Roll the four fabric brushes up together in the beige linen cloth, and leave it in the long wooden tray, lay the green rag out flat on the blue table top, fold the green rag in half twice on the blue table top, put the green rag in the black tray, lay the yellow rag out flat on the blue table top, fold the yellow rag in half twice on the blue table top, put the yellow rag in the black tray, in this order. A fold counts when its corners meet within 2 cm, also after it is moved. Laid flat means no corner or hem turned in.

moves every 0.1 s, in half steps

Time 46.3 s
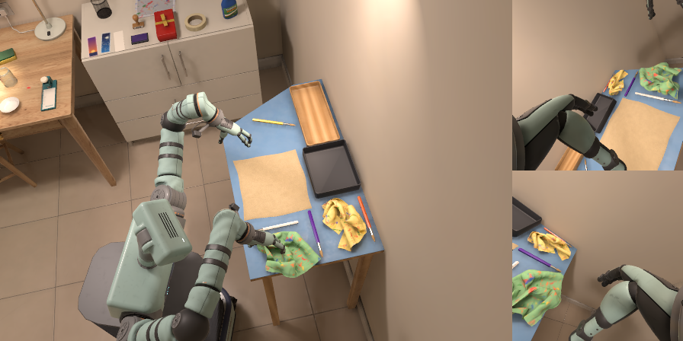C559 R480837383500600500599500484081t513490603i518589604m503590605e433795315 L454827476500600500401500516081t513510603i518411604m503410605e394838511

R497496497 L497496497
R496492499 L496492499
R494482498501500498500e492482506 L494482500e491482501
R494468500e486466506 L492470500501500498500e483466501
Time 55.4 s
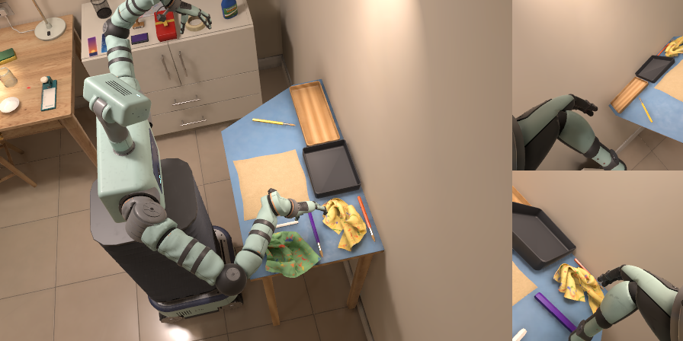C559 R516873426517598503597483518081t513490603i518589604m503590605e454823353 L424782570500600500402500481081t513510603i518411604m503410605e347787581

R496496499
hold
hold
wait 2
L499500502498496499500
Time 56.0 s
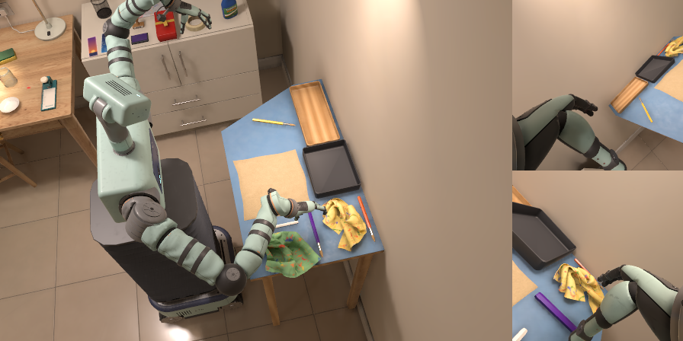C559 R516873426517598503597483518081t513490603i518589604m503590605e454823353 L424782570500600500402500481081t513510603i518411604m503410605e347787581

L501508509496492501500
L502516515493488502500e501510503
L504524522489482501500e505520506
L508530528487478502500e506522506
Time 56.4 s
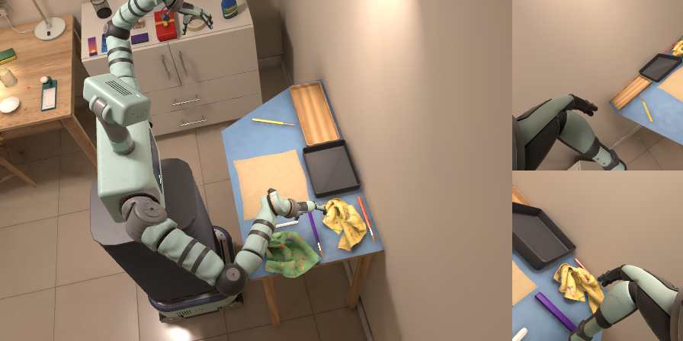C559 R516873426517598503597483518081t513490603i518589604m503590605e454823353 L425786573500600494404498472081t513510603i518411604m503410605e347790581

L511540531484474503500e506524506
L515550532484470503500e506534508
L517558533482468505500e508538509
L521568532479466506500e512538508
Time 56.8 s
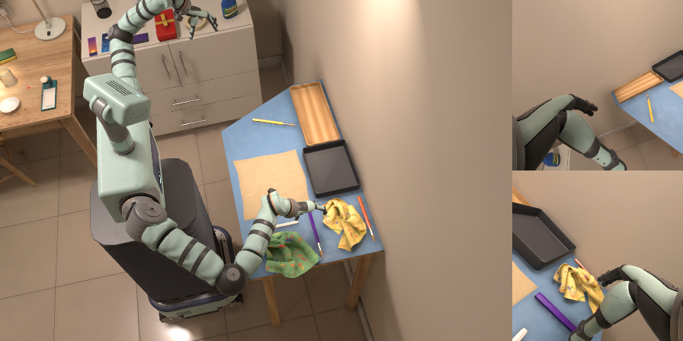C559 R516873426517598503597482518081t513490603i518589604m503590605e454823353 L428798581499598481413489452081t513510603i518411604m503410605e349797583

L529576528479466506500e520542508
L536584520479466508500e531548510
R499496497 L543592509480466510500e537548509
Re500502500 L549598498482468511500e544548507
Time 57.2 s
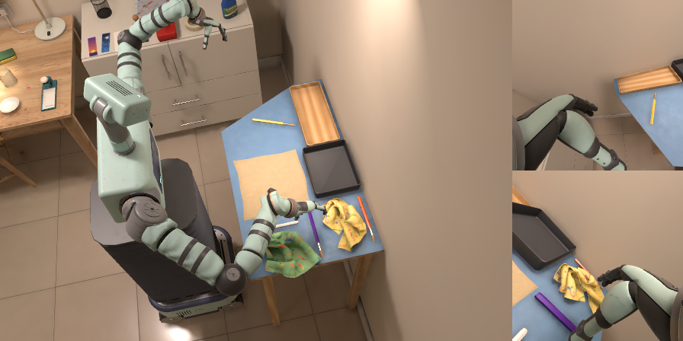C559 R516873426517598503597482518081t513490603i518589604m503590605e454823353 L436817585499593464429474434081t513510603i518411604m503410605e355806585

L554600488486470512500e549546505
L560598475488472513500e560542502
L564598461491474514500e570542499
L564594449498478514500e577534495
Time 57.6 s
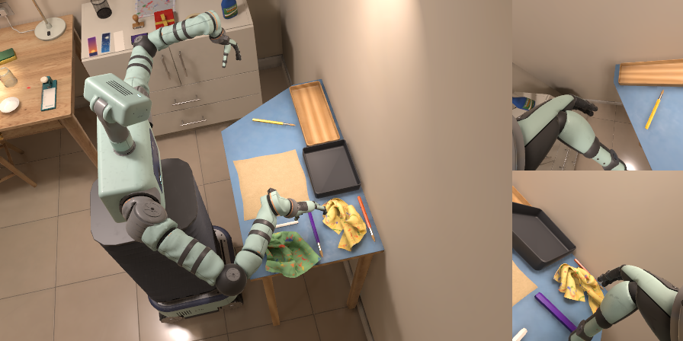C559 R516873426517598503597482518081t513490603i518589604m503590605e454823353 L448837582498589455446461425081t513510603i518411604m503410605e368816586

L565586441502482513500e578528491
L562578436507486513500e581518488
L556568434512488510500e578512485
L551558436517490507500e577502482
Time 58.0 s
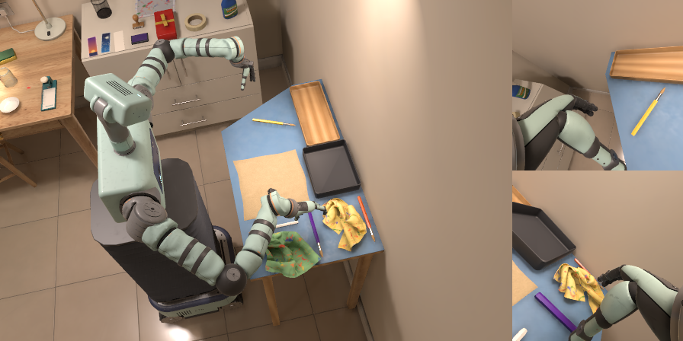C559 R516873426517598503597483518081t513490603i518589604m503590605e454823353 L462857569494590457461458418081t513510603i518411604m503410605e385820583

L546550441520492504500e574494479
L539540447523494501500e570488478
L533532456523498499500e564486476
L528526463524498497500e558482476
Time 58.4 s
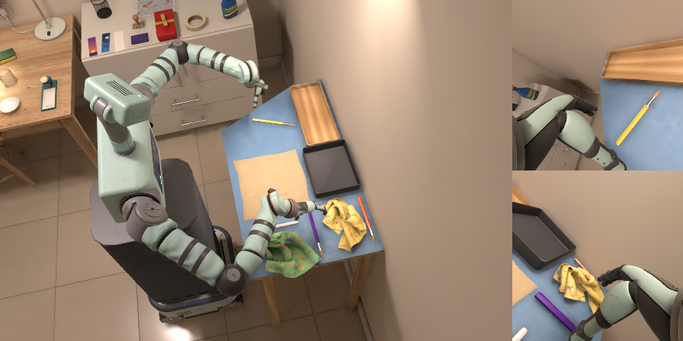C559 R516873426517598503597483518081t513490603i518589604m503590605e454823353 L473868557493596471467471410081t513510603i518411604m503410605e401817578

L525516472525498495500e553476477
L521510481523500495500e545478478
L517504486521500494500e538480480
L513500492519500493500e531480482
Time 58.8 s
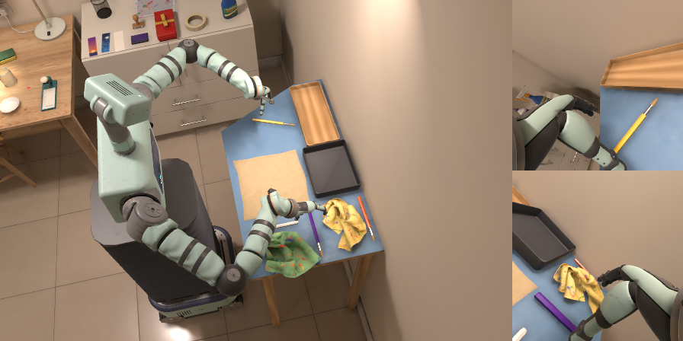C559 R516873426517598503597482518081t513490603i518589604m503590605e454823353 L479872552497600491467491406081t513510603i518411604m503410605e411812574

L510500495514500494500e523484486
L508498496509500497500e516488490
L503498499505500497500
hold
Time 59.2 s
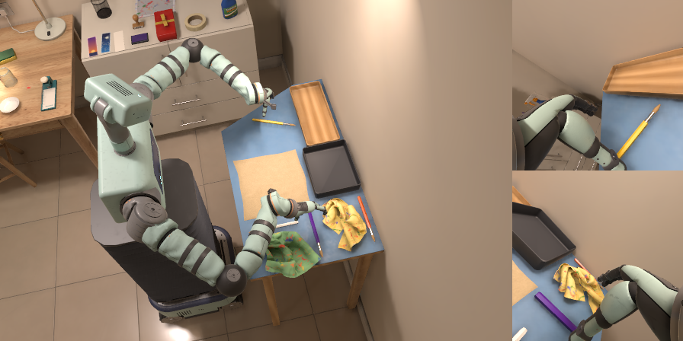C559 R516873426517598503597483518081t513490603i518589604m503590605e454823353 L481873552499600499467499406081t513510603i518411604m503410605e414809572

hold
hold
hold
L498494499
L496494499
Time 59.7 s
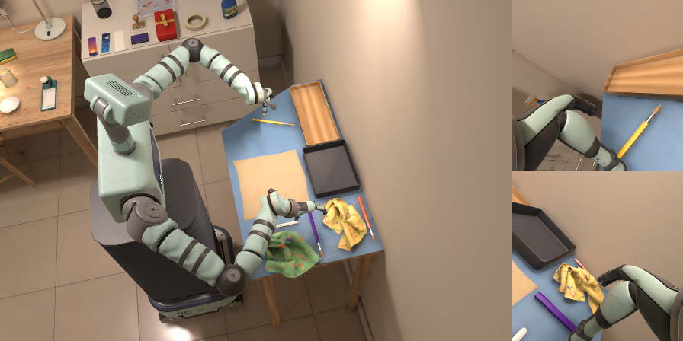C559 R516873426517598503597483518081t513490603i518589604m503590605e454823353 L481873552500600499467499406081t513510603i518411604m503410605e414809572

hold
L496496499502500501500
L498496499
Lm500501500
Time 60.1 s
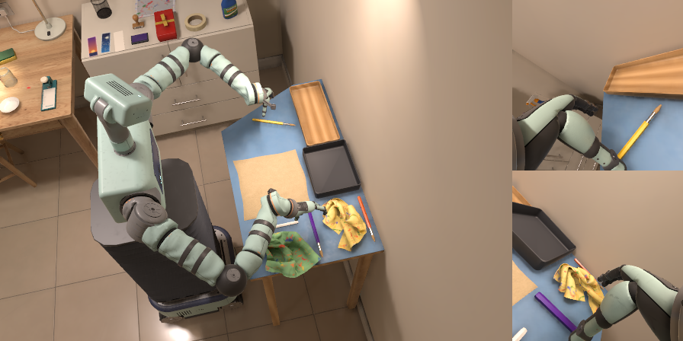C559 R516873426517598503597483518081t513490603i518589604m503590605e454823353 L481872552500600500467500406081t513510603i518411604m503410605e414809572

R498500499t500506501i500494501m500494500 L498502499t500494501i500506501m500506500
R500506500499500502500t500511501i500489501m500488500 L498506499t500489501i500511501m500512500
R500512500499500504500t500511501i500488501m500488500 L497512501500498500500t500489501i500512501m500512500
R503516499499500504500t500512500i500489500m500488500 L497516501t500488500i500511500m500512500
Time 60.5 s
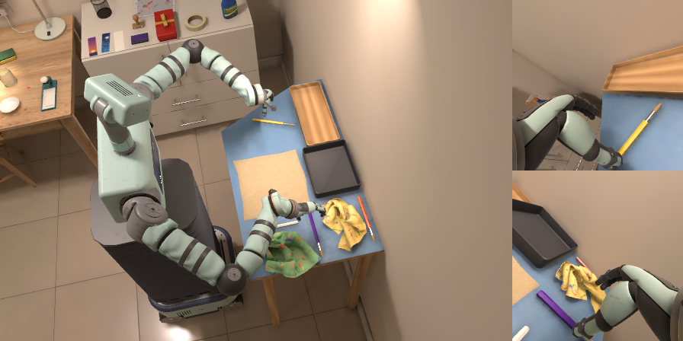C559 R516874426516599503597484518068t513499605i518579606m503580605e454824354 L481874552499600500468500405067t513501605i518421606m504421605e415810571

R503520497499500504500t500512500i500489500m500488500 L500520500500498500500t500489500i500511500m500512500
R503522499499500504500t500512500i500489500m500488500 L499522502500496500500t500488500i500511500m500512500
R503522499498500506500t500513500i500489500m500488500 L497522501501496498500t500488500i500511500m500512500
R501522498500500506500t500501500i500499500m500499500 L497522501501496498500t500499500i500501500m500501500
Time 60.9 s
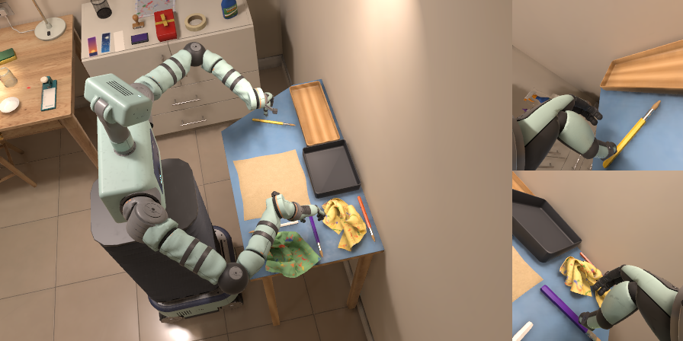C559 R518881426511599502598489518038t513514605i518564606m503564605e455826355 L481880553500600500470500405038t513487605i518436606m504436605e415813571

R501520498501500504500t501512498i500493499m500496499 L497520501t501489498i500507499m500504499
R503520499499500504500t500501500i500496500m500497500 L497520501500498500500t500499500i500504500m500503500
R503522499499500504500t500503500i500495500m500495500 L497522501500496500500t500496500i500505500m500505500
R503522499498500506500t500503500i500497500m500499500e505502512 L499522502t500494500i500504500m500502500
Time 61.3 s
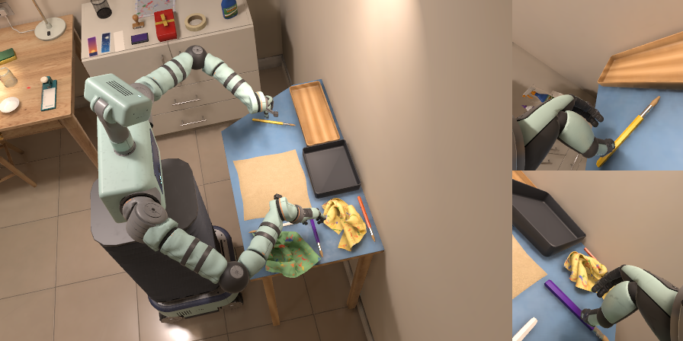C559 R518886426508600501598492518031t513517604i518560605m504561605e455828357 L481886553500600500473500404031t513483604i518440605m504439605e416816569

R503522497498500506500t501520495i500487497m500494498 L500520500500498500500t501478494i500514496m500507498
R503522499501500504500t500501500i500499500m500499500 L497522501500496500500t500497500i500503500m500502500
R503522499501500504500i500503501 L497522501t499505501i500497501m500500501
R503520499499500504500i500507501 L499520502501496498500i500492502
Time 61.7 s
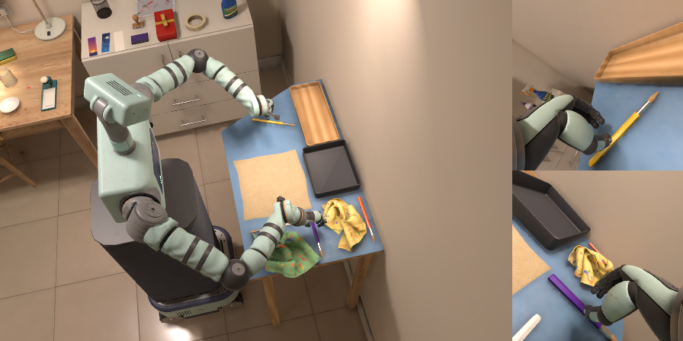C559 R519892425503600501598496518025t513522604i518558605m504560605e456829359 L482891554500600500475500403022t513477604i518443605m504441605e417819568

R503518499499500504500 L499520502
R503518499499500504500 L498518499500498500500t500502500m500499500
R501514498499500504500 L498514499500498500500
R501510498 L497510501
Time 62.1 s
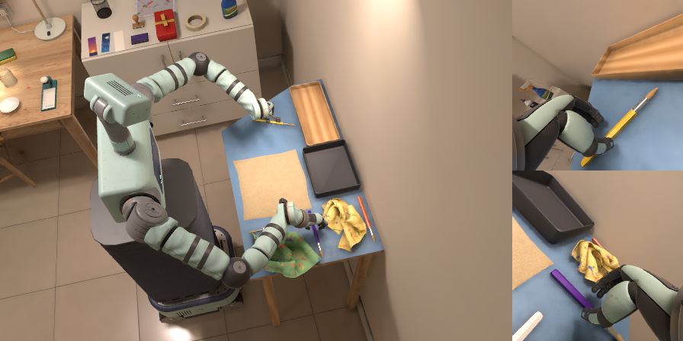C559 R520896425500600500598500519028t513519604i518560605m503560605e456831361 L482896554500600500477500403028t512481604i518440606m504440606e417822567

R498506499 L497506501
hold
hold
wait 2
R500500500 L498500499
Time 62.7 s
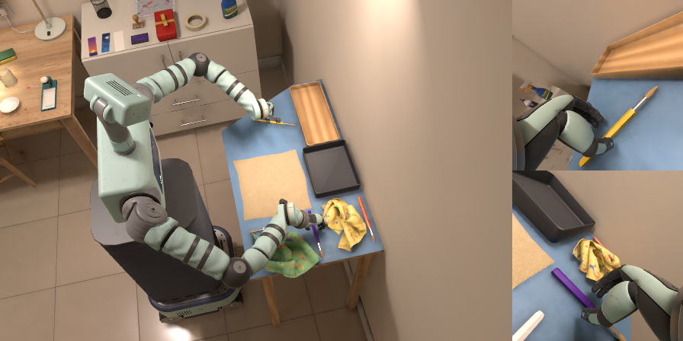C559 R520897425500600500598500519028t513519604i518560605m503560605e456831361 L482897554500600500477500403028t512481604i518440606m504440605e417823567

R498504499 L498504499
R498508499 L498508499
R498510499 L498510499
R498512499 L496512499
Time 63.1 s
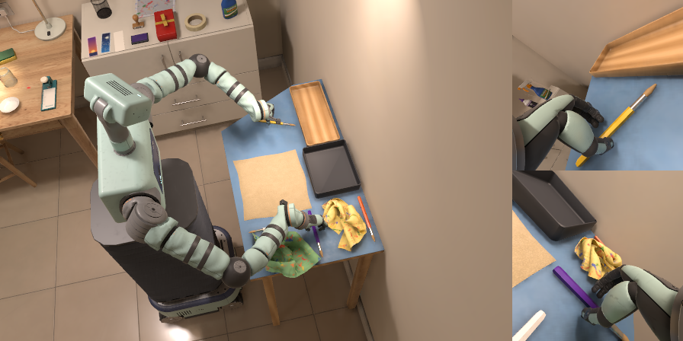C559 R520899425500600500598500519028t513519604i518560605m503560605e456833362 L482899554500600500477500403028t512481604i518440606m504440605e417824566

R498512499 L496512499
R498508499 L498508499
R498504499 L498504499
hold
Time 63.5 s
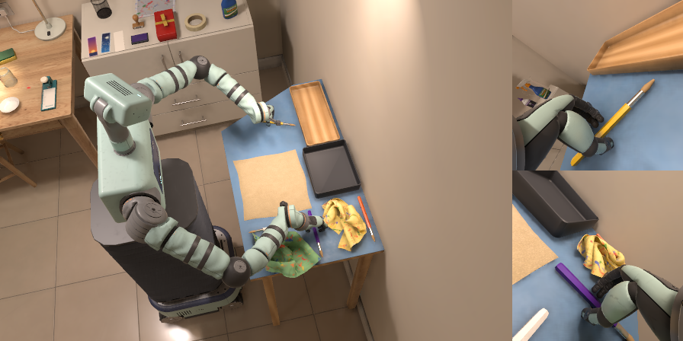C559 R520901425500600500598500518029t513519604i518560605m503560605e455834363 L482901554500600500477500403028t512481604i518440606m504440605e418826565

R496500499
hold
R498500499
Rt500502500i500498500m500497500 Lt500497500i500504500m500503500
Rt500504500i500496500m500495500 Lt500495500i500506500m500505500
Lm500505500
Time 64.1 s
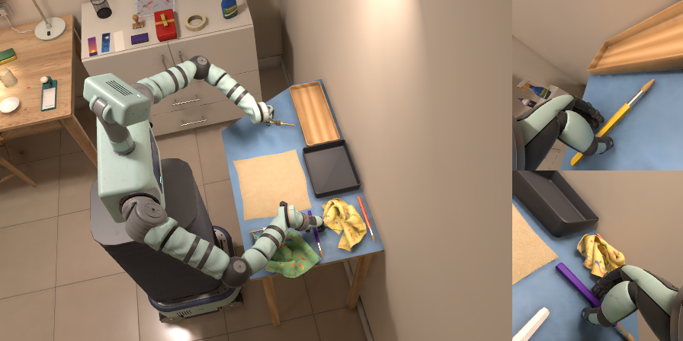C559 R520901425500600500598500518027t513520604i518559605m504559605e455834363 L482901554500600500477500403026t512480604i518441606m504441605e418826565

Rt500505500i500496500m500495500 Lt500496500i500507500m500505500
R500500500500500500500i500496500m500495500 Lt500496500i500507500m500505500
Rt500505500i500496500m500495500 Li500507499m500505499
Rt500505500i500496500m500495500 L501500498t500496500i500508499m500506500
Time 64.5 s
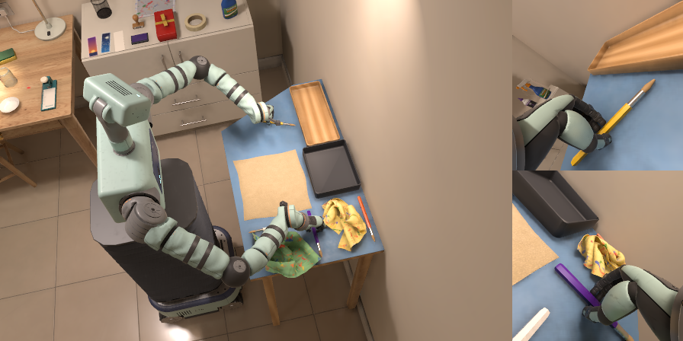C559 R520901425500600500598500518018t513522605i518554605m504552605e456834363 L481901554500600500477500403013t513474604i518449606m504448605e418826565

Rt500506500i500496500m500495500 Lt500496500i500507499m500505500
Rt500506500i500496500m500495500 Lt501500500i500503500m500505500
Rt500507499i500495500m500497500 Lt501498499i500502499m500501499
Rt500502499i500495500m500500499 Lt501492498i499505498m500502499
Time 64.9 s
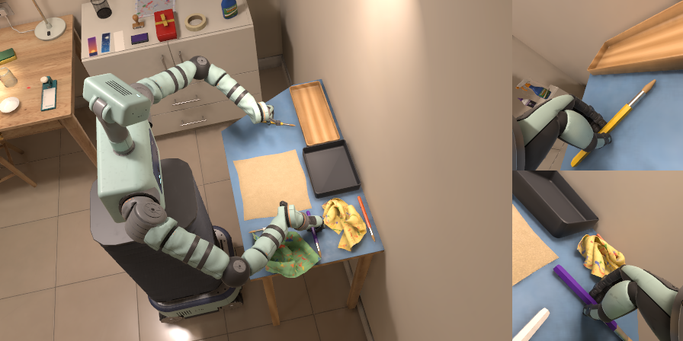C559 R520901425500600500598500519012t512524605i518549605m503548606e456834363 L482901554500600500477500403009t513474605i518452606m504452606e418826565

Ri500495500 Lt501486496i499508497m500502498
Rt501507498i500498499m500497499 Lt501485495m500503498
Rt501513497i500496498m500495499 Li499509496m500504498
Rt501518495i499493496m500494498
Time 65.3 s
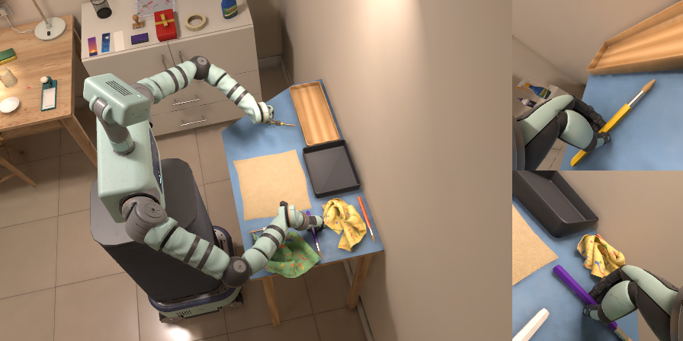C559 R520901425500600500598500518011t513524605i518547605m503547605e456834363 L482901554500600500477500403007t512472604i517453605m503452605e418826565

Rt501518495 Lm500505498
Ri499492497 Lt502487496
L498498499
hold
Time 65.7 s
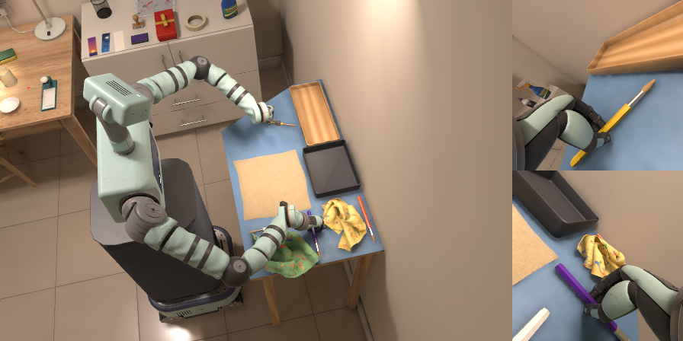C559 R520901425500600500598500518009t513526605i517548605m503547605e456834363 L482901554500600500477500403007t512472604i517453605m503452605e418826565

Rm501494498
hold
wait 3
R498496499 L498492499
R498490499 L498486499
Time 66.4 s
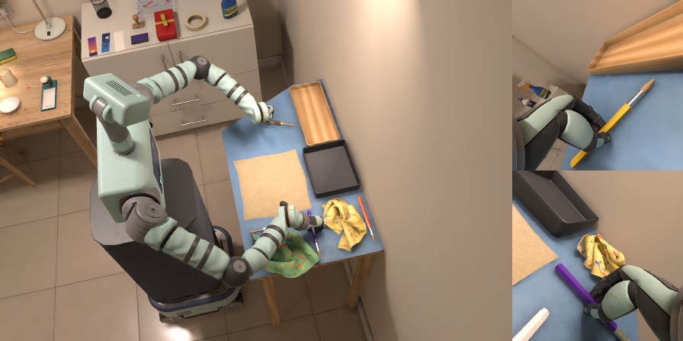C559 R520901425500600500598500518009t513526605i517547605m504547606e456834363 L482901554500600500477500403007t512472604i517453605m503452605e418826565

R498482499 L500480500
R496476499 L498476499
R496472499 L496474499t501486496i500509497m501504499
R498474499 L496474499
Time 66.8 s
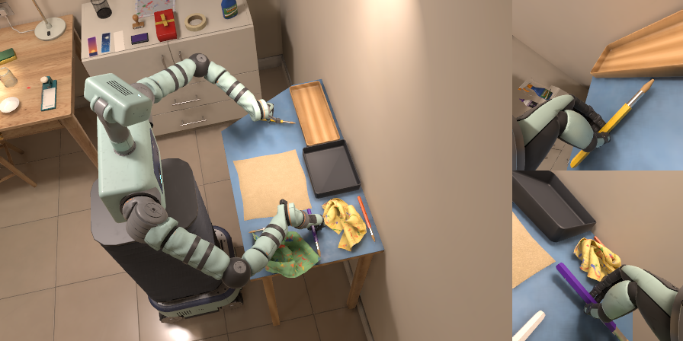C559 R520897425500600500598500519009t513526605i517548605m504547606e456832362 L482897554500600500477500403007t512472604i517453605m503452605e417823567

R498480499m500493496 L498480499
R498486499 L500486500
R500490500
L498494499
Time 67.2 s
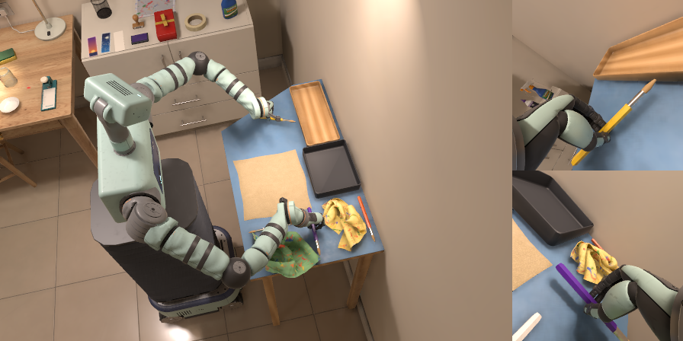C559 R520894425500600500598500519009t513526605i517548605m504547605e456830361 L482894554500600500477500403007t512472604i517453605m504452606e417822567

hold
R496498499
R496496501
R491482510 L496492499500506500500
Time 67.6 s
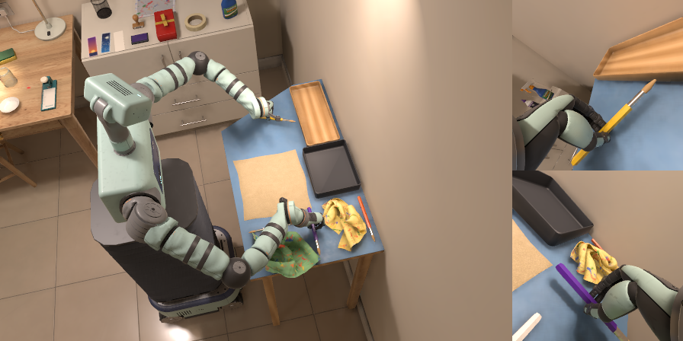C559 R520894425500600500598500519009t513526605i517548605m504547605e456830361 L482894554500600500477500403007t512472604i517453605m504452606e417822567

R485468521e511484505 L492488498500512500500
R476462528 L490484499500518500500e490484513
R470464535 L488482498500524500500
R466476542 L487480496500526500500
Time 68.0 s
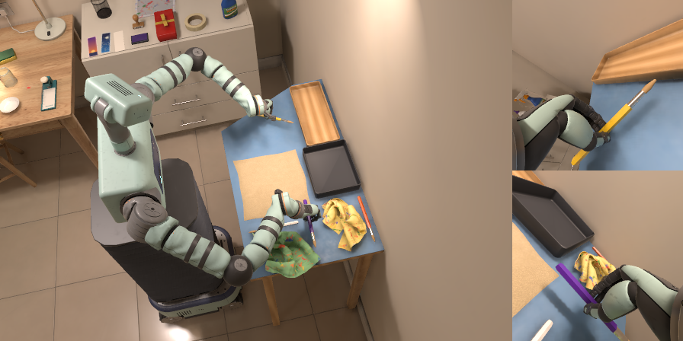C559 R516887431500600500598500518009t513526605i517548605m504547605e458827362 L480891553500600500464500407007t512472604i517453605m504452606e414819570

R460490548 L485484495500528500500
R457496551 L487488496500528500500
R455498551 L487490496500528500500
R450500552 L485492495498528499500
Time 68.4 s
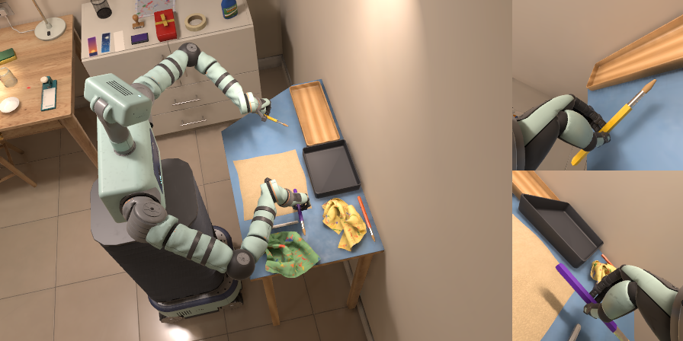C559 R508886441500600500598500518009t513526605i517548605m504547605e459830368 L478889553500600501447501415007t512472604i517453605m504452606e409816574

R448500553 L485496495498528499500
R446500552 L485498493500528500500
R446500552t500515496e507512544 L486496491500526500500
R444502552 L485496489500526500500
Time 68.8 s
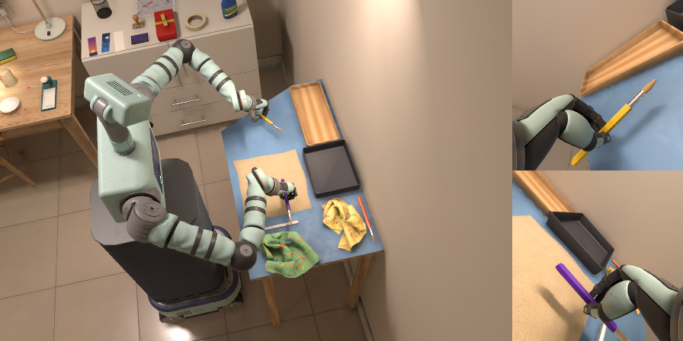C559 R495887455500600500598500518009t513526605i517548605m504547605e461834376 L475889551500600500428500430007t512472604i517453605m504452606e403815578

R444502552 L485498489500528500500
R445502550 L485498487500528500500
R445502548 L485496487500528500500
R448504547 L486496485500528500500
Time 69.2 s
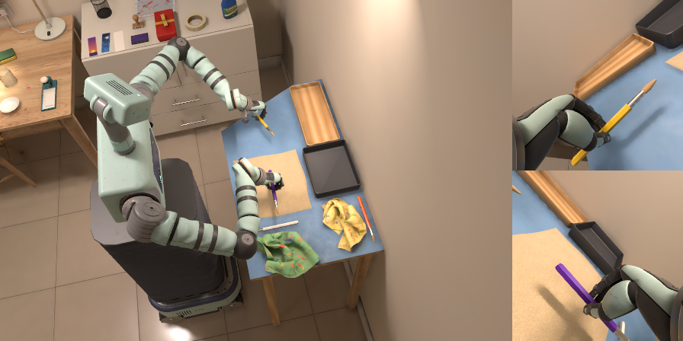C559 R483888466500600500598500518009t513526605i517548605m504547605e461838386 L472889549500600500415500448007t512472604i517453605m504452606e399813580

R448506545 L484496484500528500500
R444514545e492518552 L484496483500528500500
R443524543 L484496483500526500500
R456530532 L486498485499524502500
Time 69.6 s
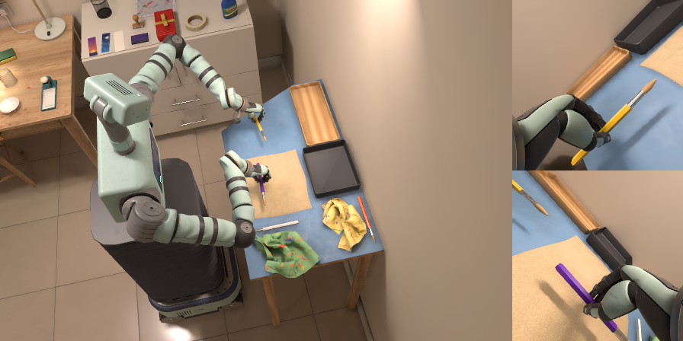C559 R471892476500600500598500518009t513526605i517548605m504547605e458843398 L469889546500600500406501467007t512472604i517453605m504452606e395812581

R471534520 L488498484499522502500m500505497
R485532508 L490496486500518500500
R496528499 L491496489500514500500
R499516497 L494496492498508499500
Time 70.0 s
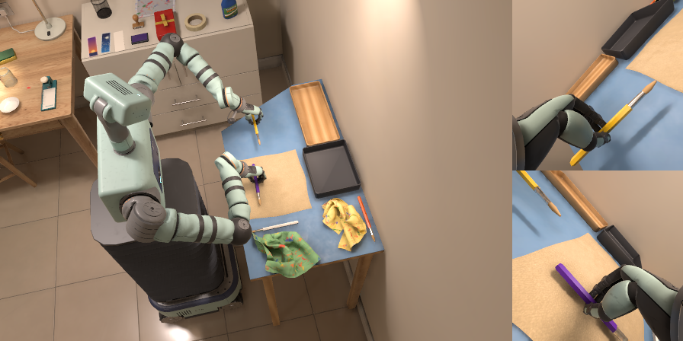C559 R467900480500600500598500518009t513526605i517548605m504547605e455847401 L466889543500600500402500481007t512472604i517453605m504452605e393811582

hold
L498496499500500500500
hold
hold
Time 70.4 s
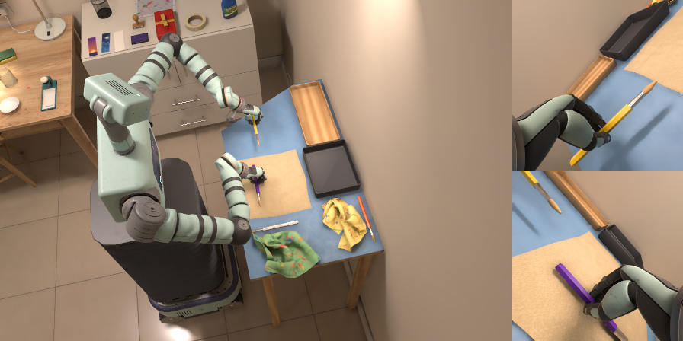C559 R467900480500600500598500518009t513526605i517548605m504547605e455848401 L466889543500600500402500482007t512472604i517453605m504452605e393810582

hold
R499496496 L499496496
hold
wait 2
Rt500508498i500496499m500496498 L499498497
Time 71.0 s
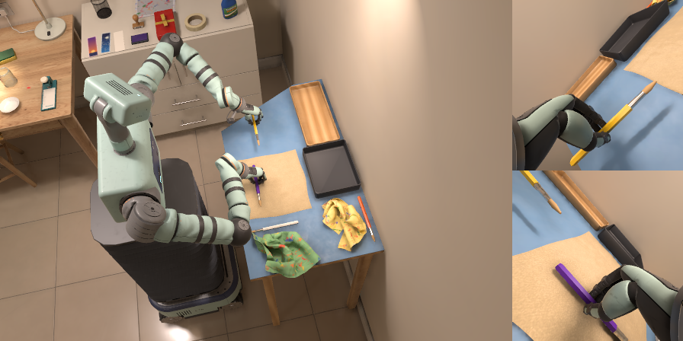C559 R468900479500600500598500518009t513526605i517548605m504547605e455848401 L466889543500600500402500482007t512472604i517453605m504452605e393810582

Rt499500500i500499500m500499500
Rt500499500i500501500m500501500
Rt500499500i500502500m500502500 L499496497
Rt500499500i500503500m500503500
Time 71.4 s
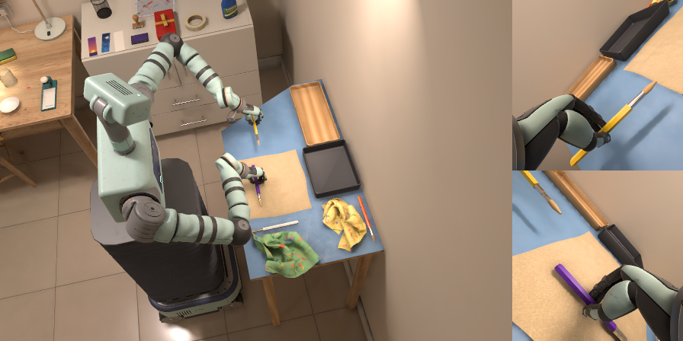C559 R468900479500600500598500518013t512524606i518549605m503548606e455848401 L466889543500600500402500482007t512472604i517453605m504452605e393811582

Rt500498500i500503500m500503500
Rt500496499i500506500m500507500
Rt500498499
Rt500500499i500504500
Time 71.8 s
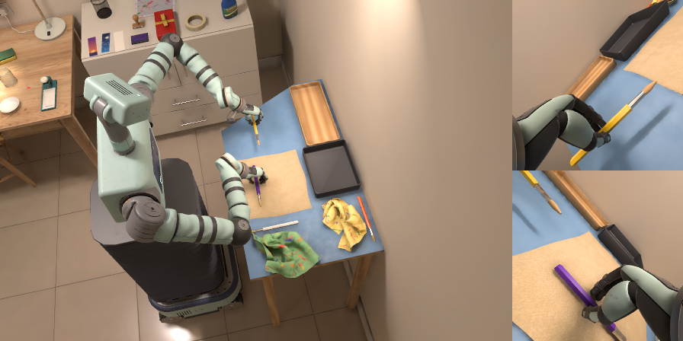C559 R468900479500600500598500518021t512521605i518554605m503554605e455848401 L466889543500600500402500482007t512472604i517453605m504452605e393811582

hold
hold
hold
R497478497
R499460497
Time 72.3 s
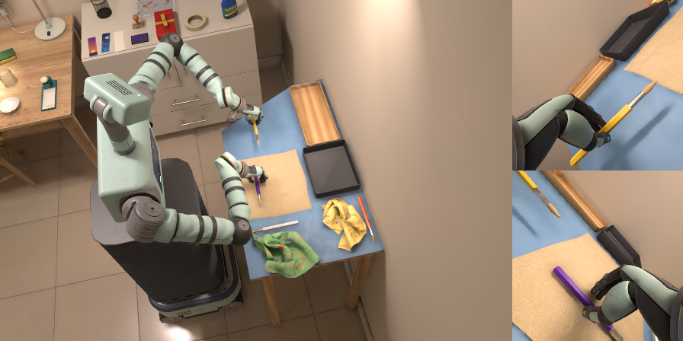C559 R467897479500600500598500519022t512522604i518556605m503556606e455847401 L466889543500600500402500482007t512472604i517453605m504452605e393811582

R502452494e514478496
R509450486
R524448472501500498500
R536452459501500496500 L499496496
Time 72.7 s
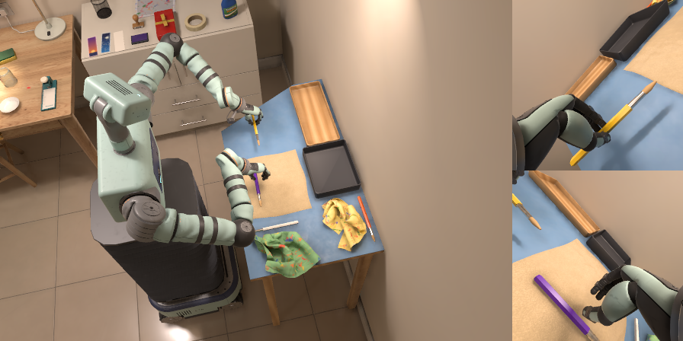C559 R470888476501600500598499519022t512522604i518556605m503556606e459842397 L466889543500600500402500482007t512472604i517453605m504452605e393811582

R547458452500500494500 L500496485
R552466449500500494500 L500496473
R551474451502500494500 L502496461e526508489
R549482457502500494500 L504496453
